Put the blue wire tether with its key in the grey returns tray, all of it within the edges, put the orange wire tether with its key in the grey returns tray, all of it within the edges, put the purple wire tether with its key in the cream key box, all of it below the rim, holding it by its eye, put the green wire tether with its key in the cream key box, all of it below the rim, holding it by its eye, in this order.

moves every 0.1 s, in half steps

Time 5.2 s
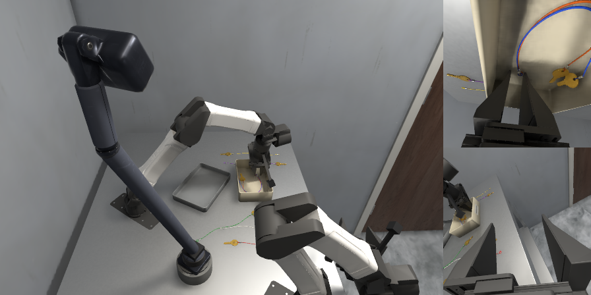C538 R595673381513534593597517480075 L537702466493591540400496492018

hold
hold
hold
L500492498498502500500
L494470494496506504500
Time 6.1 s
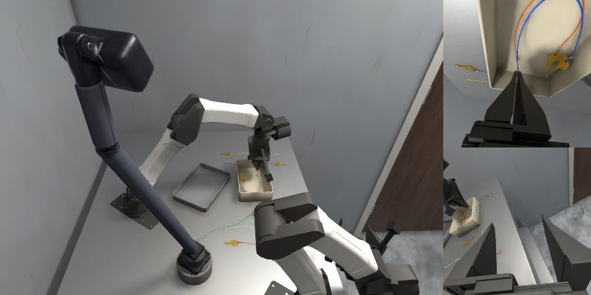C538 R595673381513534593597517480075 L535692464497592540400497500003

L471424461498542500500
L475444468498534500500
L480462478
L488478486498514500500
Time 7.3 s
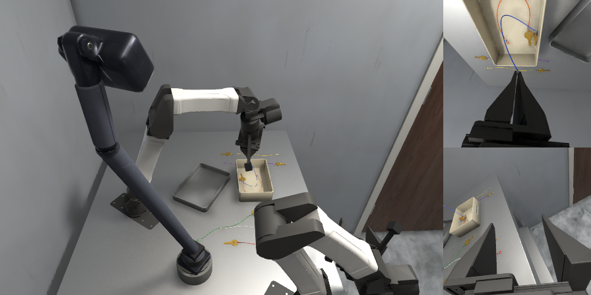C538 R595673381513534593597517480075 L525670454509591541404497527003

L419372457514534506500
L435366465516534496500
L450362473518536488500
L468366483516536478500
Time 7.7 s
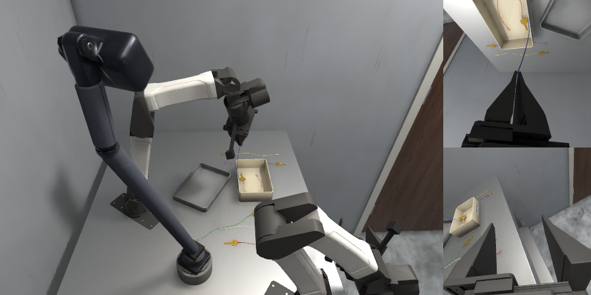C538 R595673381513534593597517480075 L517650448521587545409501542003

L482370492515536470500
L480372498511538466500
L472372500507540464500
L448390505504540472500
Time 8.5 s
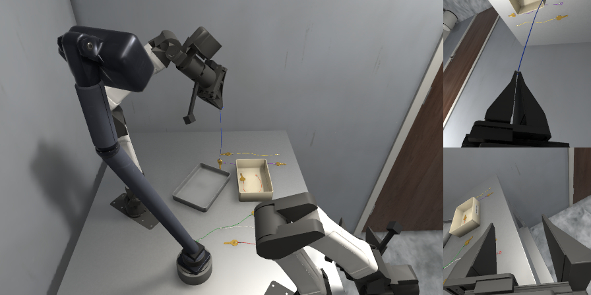C538 R595673381513534593597517480075 L500622453551575543424516563003

L414562517495522536500
L440590511489520542500
L466606505485520544500
L490614500485520534500
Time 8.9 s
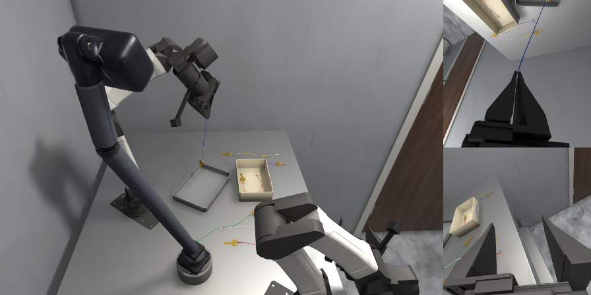C538 R595673381513534593597517481075 L491635456537586536426504568003

L504618490488520524500
L508620474494518510500
L507618458498516498500
L501618448504516490500
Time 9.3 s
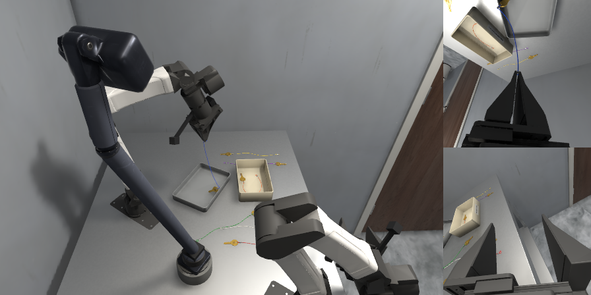C538 R595673381513534593597517480075 L488655451529592527433499574003

L499620444506518488500
L505624452504520488500
L511626466504522486500
L520626496504520486500
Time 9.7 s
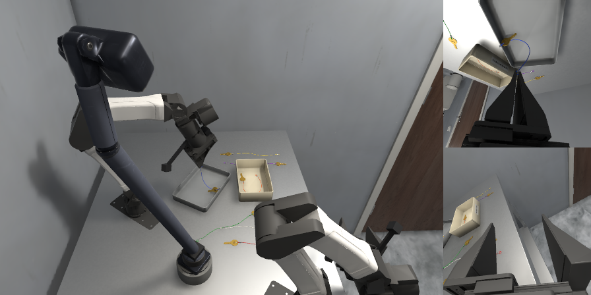C538 R595673381513534593597517480075 L484672442530592524440499580003

L524624524
L525616544504510488500
L521606550504506488500
L513586538502504492500
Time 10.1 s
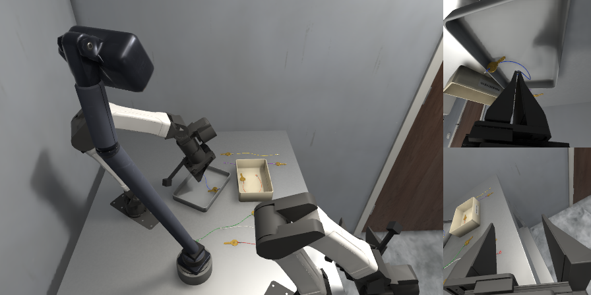C538 R595673381513534593597517480075 L483694446530593522442499581003

L506566524500504496500
L508540512500504498500
hold
hold
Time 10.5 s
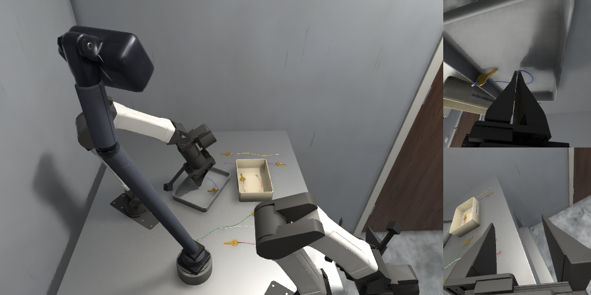C538 R595673381513534593597517481075 L482701448530593521442500582003

hold
hold
hold
L492480494496502504500
L482454492494500512500
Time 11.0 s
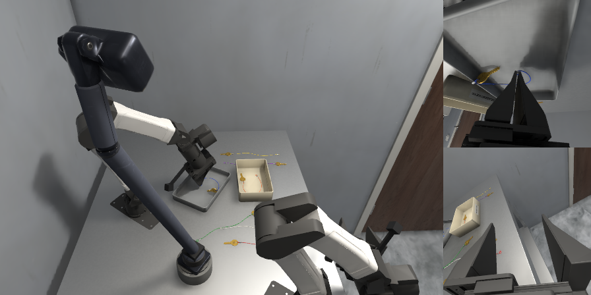C538 R595673381513534593597517481075 L483701448530593522442500582003

L482416494492502514500
L484388496
L488372498
L492364498
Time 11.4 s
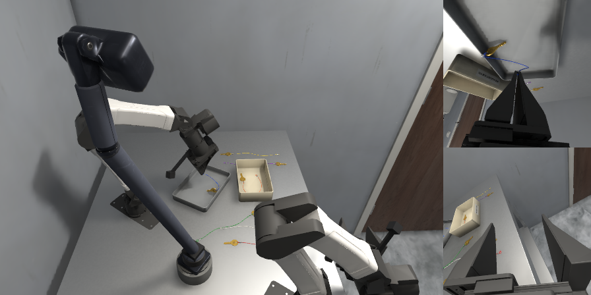C538 R595673381513534593597517480075 L486685450531593522442500581003

L496366500492504514500
L498366502494504512500
L500372506496504508500
L500382506498504504500
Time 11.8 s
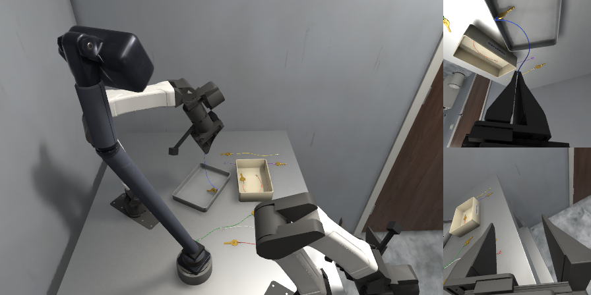C538 R595673381513534593597517481075 L489666452531592522442500582003

L498400506500502500500
L496416504502502498500
L492428502504502498500
L490438500504500498500
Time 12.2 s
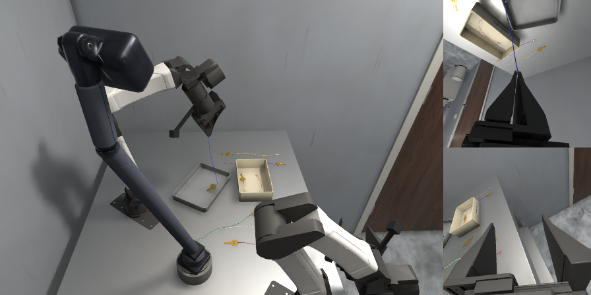C538 R595673381513534593597517480075 L492648455536590525442500582003

L480458488502496500500
L468482473500494504500
L455514453496492510500
L451542441494492510500
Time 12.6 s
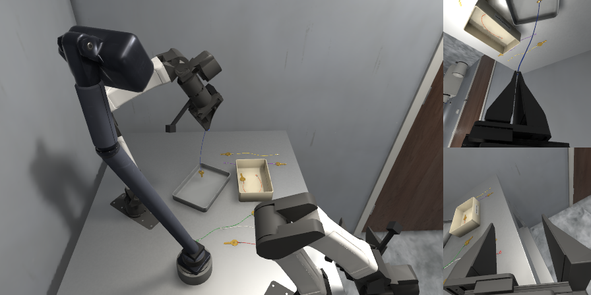C538 R595673381513534593597517480075 L490643453537589526442500582003

L461574443496494506500
L475596456498494500500
L492614474502496492500
L508624492506496486500
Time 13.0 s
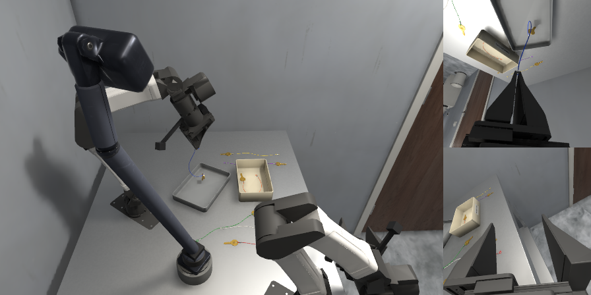C538 R595673381513534593597517480075 L482656443531592523442499582003

L522632506
L534632517508498482500
L552630525506502482500
L565624531506504484500
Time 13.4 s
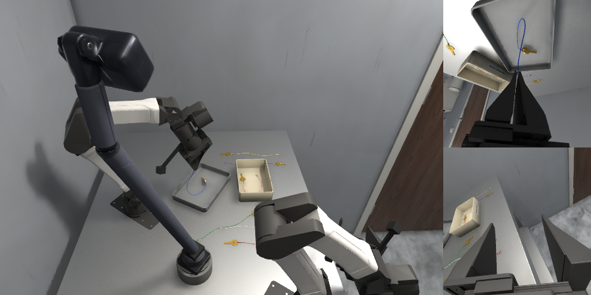C538 R595673381513534593597517480075 L481678442530592523441499581003

L569614535504506486500
L563604535504506488500
L544584527502504492500
L522564516500504496500
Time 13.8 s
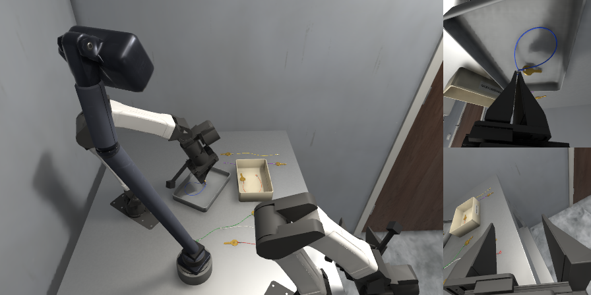C538 R595673381513534593597517481075 L485696446530593522442499581003

L514538508500502496500
hold
hold
hold
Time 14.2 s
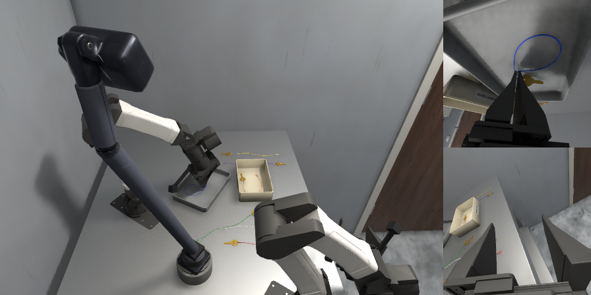C538 R595673381513534593597517480075 L486701447530593522442500581003

L506500502500502498500
hold
hold
hold
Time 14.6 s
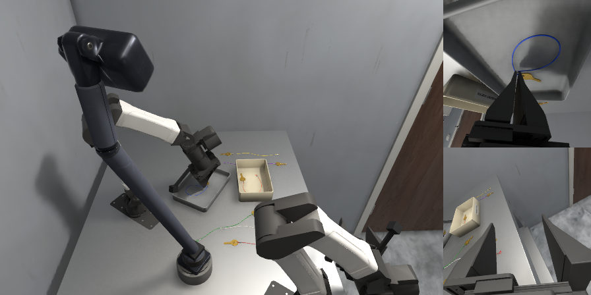C538 R595673381513534593597517480075 L487701447530593522442500581003

L502500500500502500516
hold
hold
L498484502500494502500
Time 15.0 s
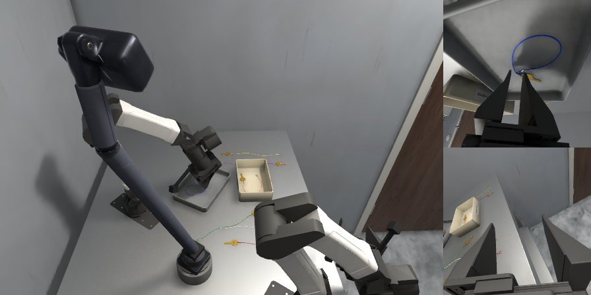C538 R595673381513534593597517480075 L487701447530593522442500581019

L494464502500484508500
L512446510500470510500
L534440523502454510500
L558448529502442510500
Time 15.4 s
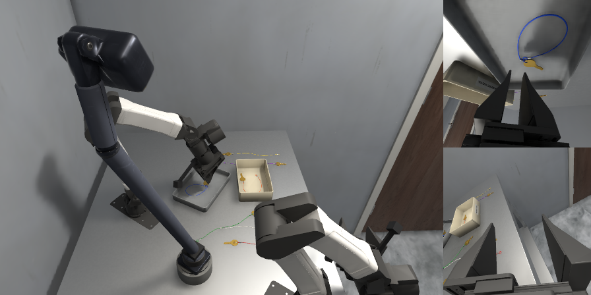C538 R595673381513534593597517480075 L490695448529593524438499578019

L575456535502436510500
L583470535502434508500
L583480535502434510500
L579492531500434510500
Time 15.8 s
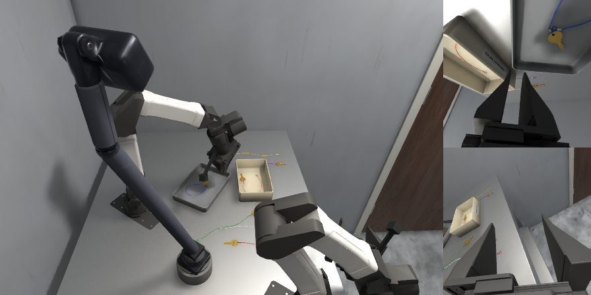C538 R595673381513534593597517481075 L505688454519593532418497557019

L575498531500434510500
L573506531498434510500
L575512531498436508500
L579526533498438508500
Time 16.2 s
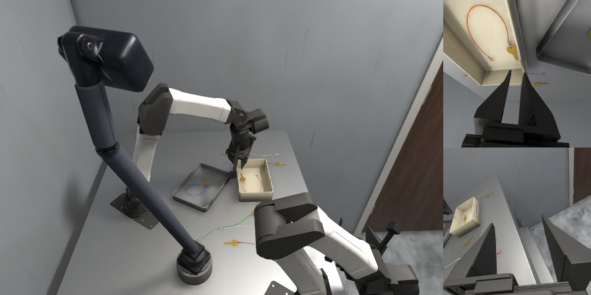C538 R595673381513534593597517481075 L520688459508593535406496533019

L581544531500442506500
L574554529500452504500
L558554523
L536540517500478502500
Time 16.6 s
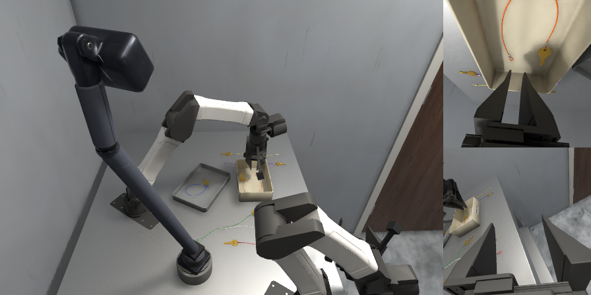C538 R595673381513534593597517481075 L534694464499594535401495511019

L518524508
hold
hold
L508510506502498496500
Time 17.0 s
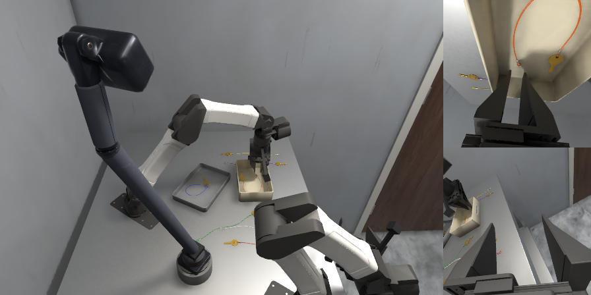C538 R595673381513534593597517480075 L537697464498594535400495507019

L516516510502500492500
L518526508502502490500
L516528506
L512528502500502494500
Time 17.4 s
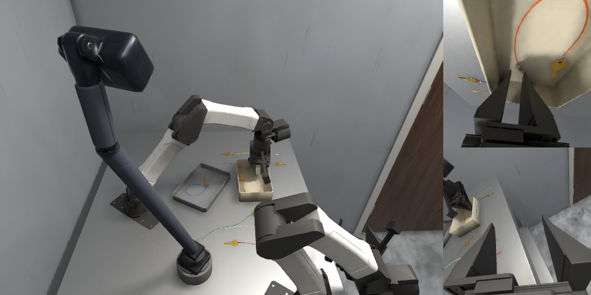C538 R595673381513534593597517481075 L537699465499594535400496506019

L508522502
L506516500500502498500
L502512500
L502508500
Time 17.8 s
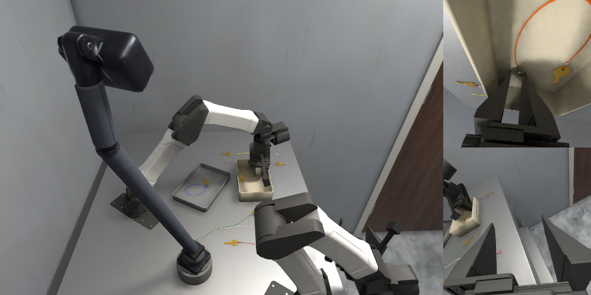C538 R595673381513534593597517481075 L537703465500594535400497506019

hold
L502504500498502500500
L502504500498502500481
hold
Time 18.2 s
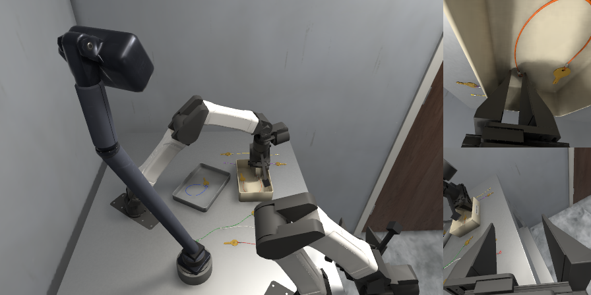C538 R595673381513534593597517481075 L537703465500594535400498506017

hold
hold
L500500498
L492482494498506504500
L482458490496510508500
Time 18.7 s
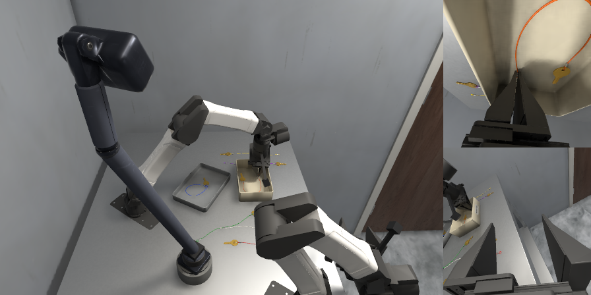C538 R595673381513534593597517481075 L537703465500594535400497507003

L476428482494524508500
L472406476494536506500
L468404471494544506500
L468414471496546504500
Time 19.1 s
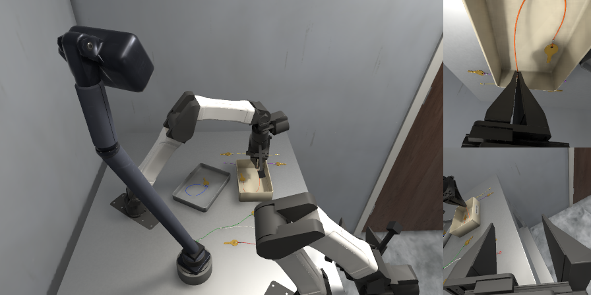C538 R595673381513534593597517481075 L535690463504594534402497520003

L472434474496538502500
L478450480498528502500
L486470486498518502500
hold
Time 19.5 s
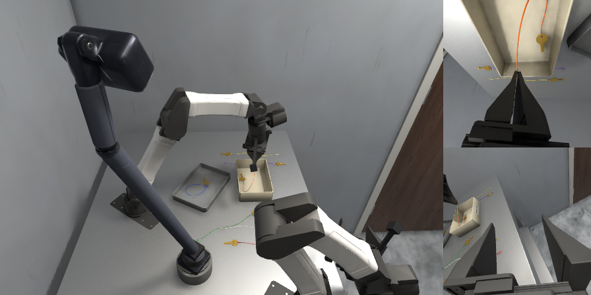C538 R595673381513534593597517481075 L533683461509594533405497532003

hold
L496494496
L494492496
L482476496504506502500
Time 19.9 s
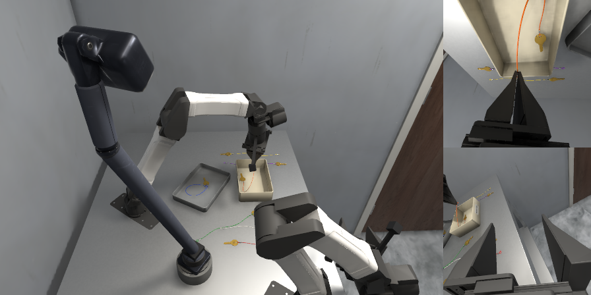C538 R595673381513534593597517481075 L532682460509594533406497533003

L468454493510508506500
L452420489516512506500
L440390487520514504500
L438368487524518500500
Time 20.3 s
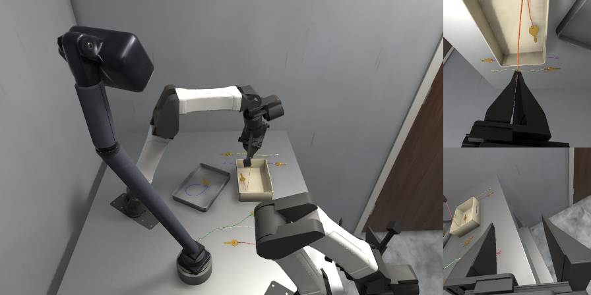C538 R595673381513534593597517481075 L529674459511592537407496536003

L440356487526520496500
L450354487526522492500
L462354489526524486500
L470354491524524480500
